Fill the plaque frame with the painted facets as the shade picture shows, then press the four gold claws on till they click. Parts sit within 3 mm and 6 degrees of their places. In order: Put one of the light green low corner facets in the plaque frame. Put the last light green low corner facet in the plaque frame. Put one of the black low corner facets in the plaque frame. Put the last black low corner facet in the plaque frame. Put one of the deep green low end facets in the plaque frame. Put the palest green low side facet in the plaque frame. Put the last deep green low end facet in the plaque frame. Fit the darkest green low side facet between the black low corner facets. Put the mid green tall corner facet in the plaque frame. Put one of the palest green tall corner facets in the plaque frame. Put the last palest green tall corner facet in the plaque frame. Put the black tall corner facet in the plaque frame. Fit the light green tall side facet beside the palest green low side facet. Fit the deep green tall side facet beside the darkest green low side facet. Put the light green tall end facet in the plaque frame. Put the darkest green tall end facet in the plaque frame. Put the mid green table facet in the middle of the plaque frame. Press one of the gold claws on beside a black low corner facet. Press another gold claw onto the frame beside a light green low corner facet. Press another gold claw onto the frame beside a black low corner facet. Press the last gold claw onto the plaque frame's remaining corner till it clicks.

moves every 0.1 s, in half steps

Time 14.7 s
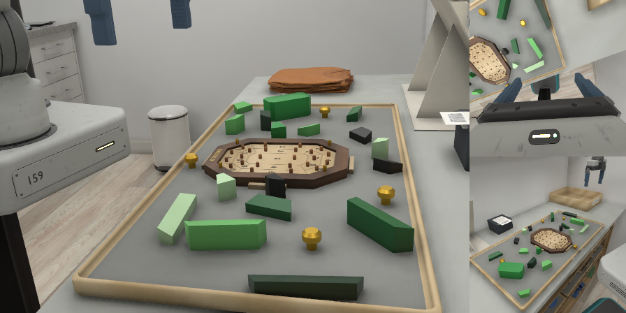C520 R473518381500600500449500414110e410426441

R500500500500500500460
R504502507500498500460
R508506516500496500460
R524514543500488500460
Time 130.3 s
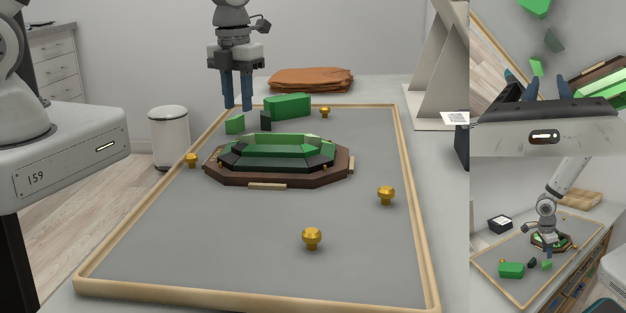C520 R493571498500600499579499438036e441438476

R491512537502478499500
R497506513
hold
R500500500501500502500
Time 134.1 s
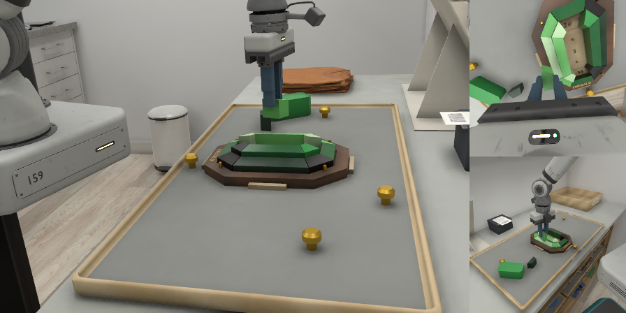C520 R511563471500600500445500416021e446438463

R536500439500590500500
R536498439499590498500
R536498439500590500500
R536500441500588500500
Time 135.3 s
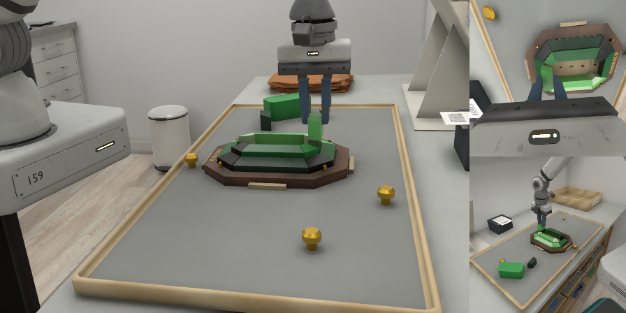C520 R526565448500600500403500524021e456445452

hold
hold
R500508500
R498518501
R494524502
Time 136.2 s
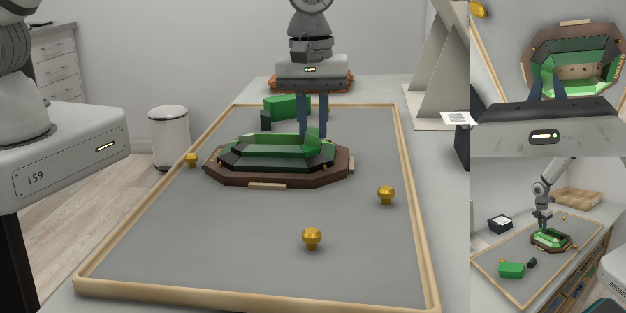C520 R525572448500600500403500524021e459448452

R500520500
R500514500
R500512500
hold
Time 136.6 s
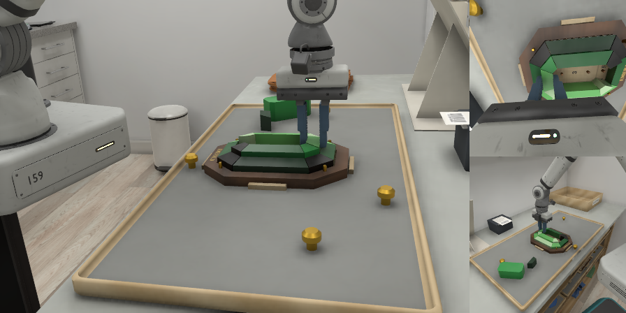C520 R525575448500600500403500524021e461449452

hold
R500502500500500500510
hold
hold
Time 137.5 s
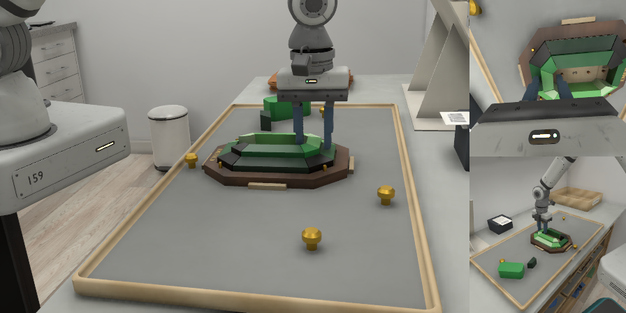C520 R525576448500600500403500524035e460449452

R495462514
R490470534500498500500
R481482571500492500500
R472490607500488500500
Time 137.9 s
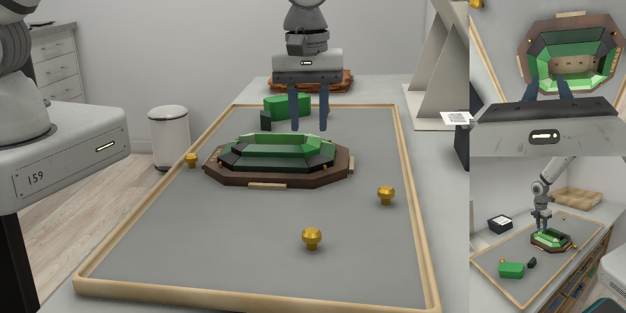C520 R523569454500600500402500522036e456445455

R464496631500488500500
R462498640500488500500
R461504643501486502500
R460508641502486501500
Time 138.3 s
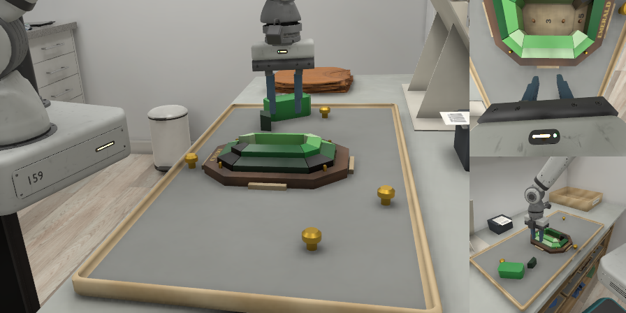C520 R516568478500600499401500515036e452443468

R464514631502488499500
R470518613502490499500
R479516578500492500500
R489512544
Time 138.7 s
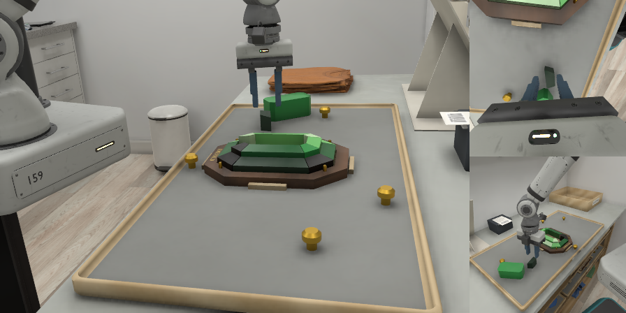C520 R509571502500600499400500507036e450444480

R496506516502498499500
R499502504
hold
hold
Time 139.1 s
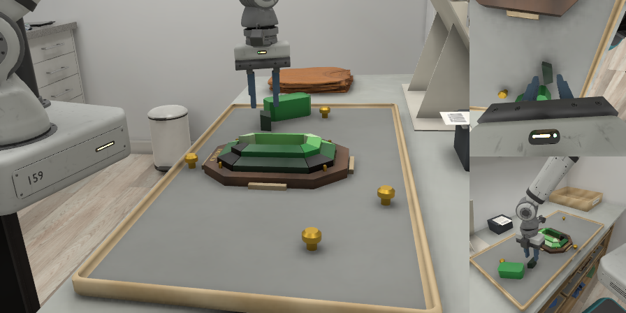C520 R508572506500600500400500505036e451445481

hold
R499514498
R499528498
R499532498
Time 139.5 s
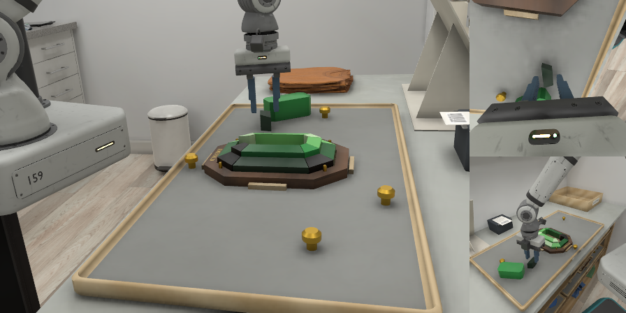C520 R508576505500600500400500505036e452446481

R500526500
hold
hold
R500500500
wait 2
R500500500500500500464
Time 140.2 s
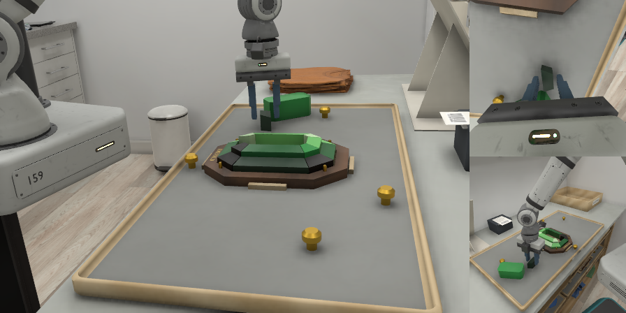C520 R508578505500600500400500505036e454448482

hold
hold
hold
hold
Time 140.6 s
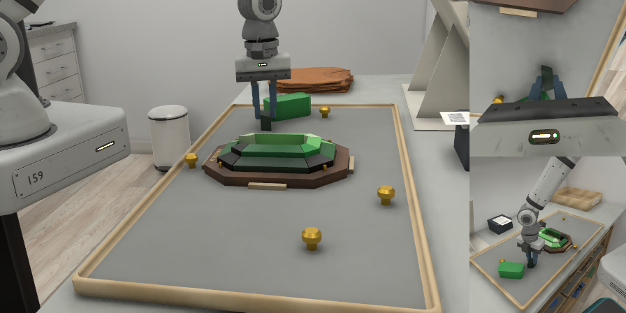C520 R508578505500600500400500505021e454448482

hold
R500488500
R500468500
R499446496500496500500
R496430493500486500500
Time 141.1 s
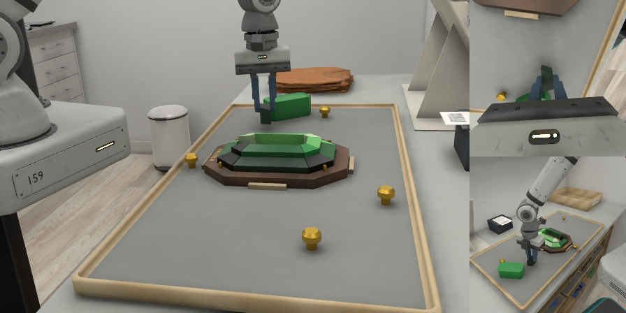C520 R508573505501600500400501504021e451445480

R493434481501466502500
R489450466501442502500
R485472452498422501500
R484488446498412501500
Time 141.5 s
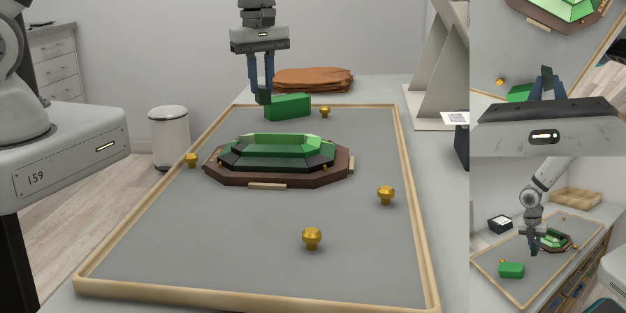C520 R506563499500600500405500469021e444439475

R482496447500408500500
R483500444500408500500
R483500444500406500500
R484500446498406501500
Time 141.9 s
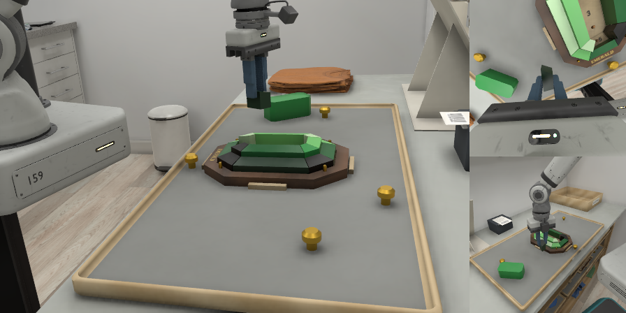C520 R503562488500600501442501418021e441436470

R482500447498406501500
R484500446500406500500
R481500445500406500500
R483500444500408500500
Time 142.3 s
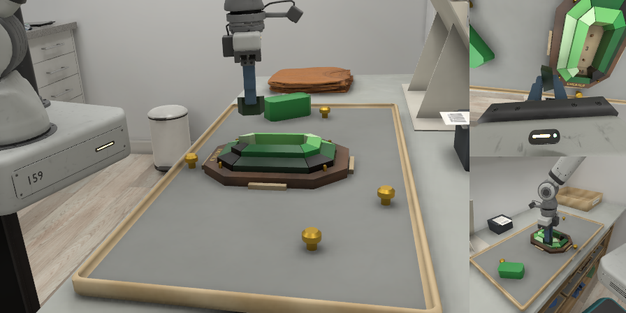C520 R500562477500600501504501400021e439435465

R484500446498408499500
R482498447498406499500
R482500447498406501500
R483500444500406500500
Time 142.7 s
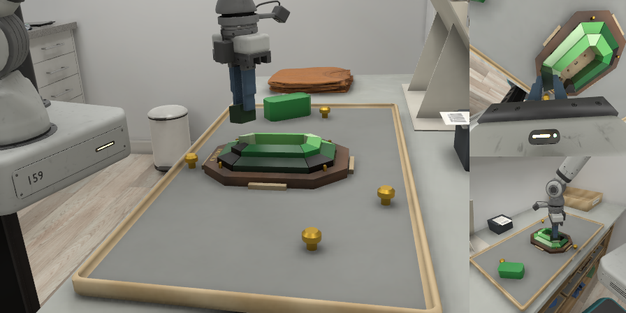C520 R497562468500600500557500418021e436433460

R484502448500410500500
R485504452500418500500
R486508464498438501500
R492510477498460501500
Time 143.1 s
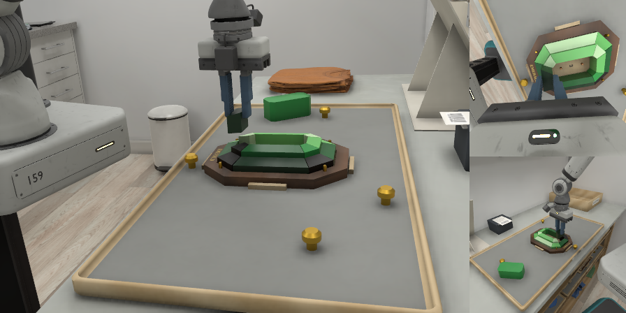C520 R494563458500600501593500463021e435432456

R497510488498480501500
R499506496
R500504500
hold
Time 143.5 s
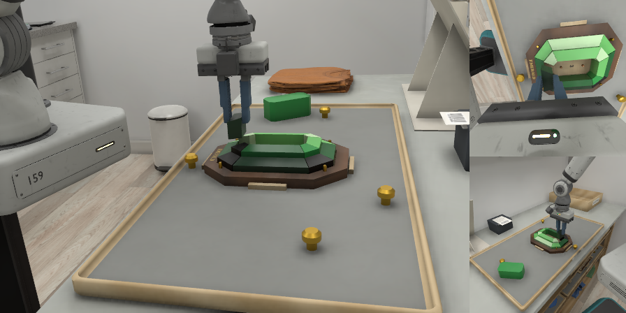C520 R493565456500600500597500476021e436433456

hold
hold
R500510500
R500520500
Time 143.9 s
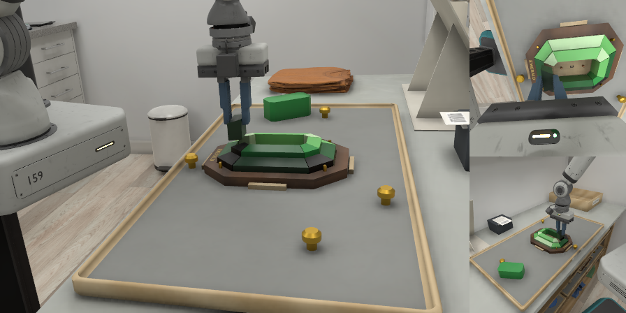C520 R493566456500600500597500475021e437433456

R504524499
R508522498
R506524498
R502528499
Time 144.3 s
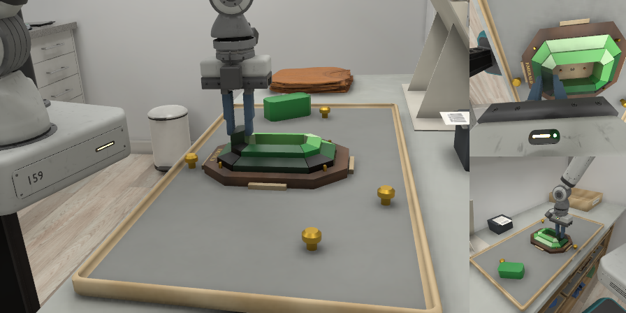C520 R494571456499600500597501475021e441435456

R500526500
R500520500
R498514501
R498512501
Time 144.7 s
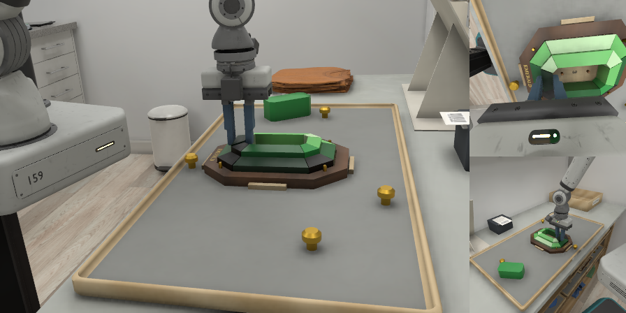C520 R494575456500600500597500475021e445437456

hold
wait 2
R500502500500500500510
hold
hold
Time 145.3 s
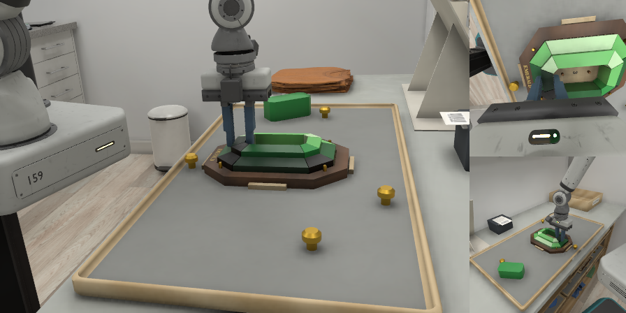C520 R494575456500600500597500475023e445438456

R500500500
hold
hold
R500484500500500500534
R501468502
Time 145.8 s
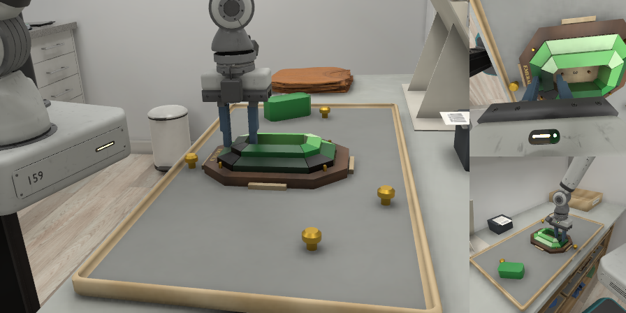C520 R494575456500600500597500475040e445437456

R504460514500504500500
R512468532500512500500
R530480569500528500500
R543490602500542500500
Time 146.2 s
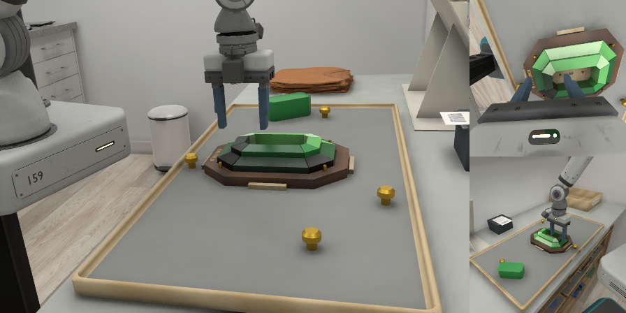C520 R497568462500600500594500467065e441435459

R552498627500550500500
R556500634502552499500
R556500636502554499500
R557500638502554499500
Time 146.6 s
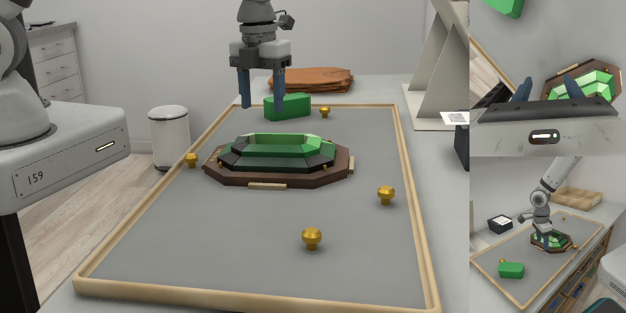C520 R506568485500600500580500440065e447440471

R557502640502556499500
R556504636502554499500
R551508625502550499500
R545508608502544499500
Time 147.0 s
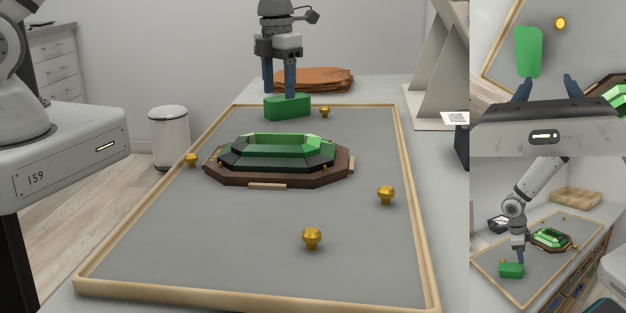C520 R516569512500600500552500415065e454449485

R532508574502530499500
R519504542502516499500
R508502514
R501502504500502500500
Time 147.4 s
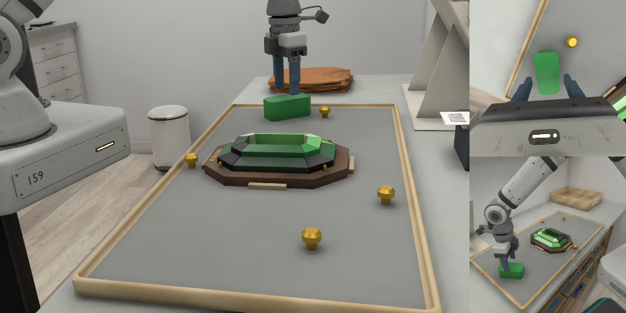C520 R522570526500600500535500406065e457454490

R500502500
hold
hold
hold
R500510500
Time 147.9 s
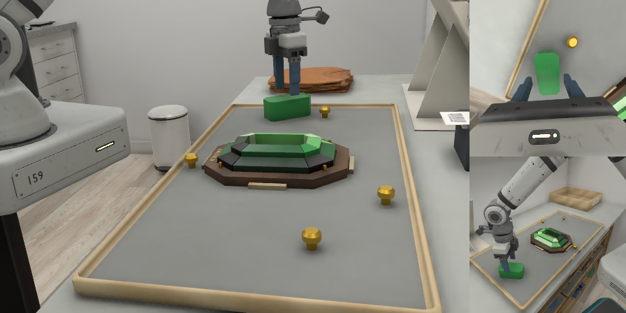C520 R522570526500600500535500406065e458454490

R499522498
R499526498
R500520500
R500510500
